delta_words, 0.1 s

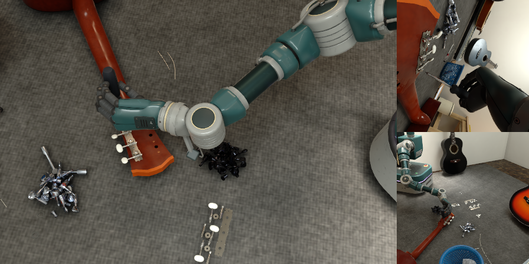R -107 856 531, -50 26 82, -86 -2 -52, 19, tips 4 28 124, 21 60 125, 4 63 126, -13 63 123, -27 60 109. Camera 1004, 7 88 46, 100 -8 0

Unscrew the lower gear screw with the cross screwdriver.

R right 2 up 1 away 1 tipaway 2 cw 17 tipright 3 close 15t505523494i499489496m500494498r500496499l500500500
